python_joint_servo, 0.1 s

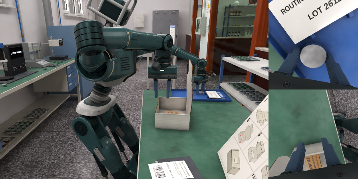R joints 131 57 -119 126 -69 83 -37, 353 -222 210, 0 0 -100, -99 -15 0, 36. L joints 94 63 -117 72 100 -68 -25, 486 480 16, -1 -1 -100, -52 -85 1, 54. Torso joints 359. Base. Camera 513 -998 478, -32 90 -30, 94 33 -2
right.servo_j([2.283, 0.986, -2.082, 2.194, -1.205, 1.442, -0.640])
right.gripper.move(0.036)
left.servo_j([1.632, 1.096, -2.045, 1.256, 1.747, -1.187, -0.434])
left.gripper.move(0.054)
torso.move(0.359)
base.move(0.000, 0.000, 0.000)

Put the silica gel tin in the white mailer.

left.gripper.move(0.051)
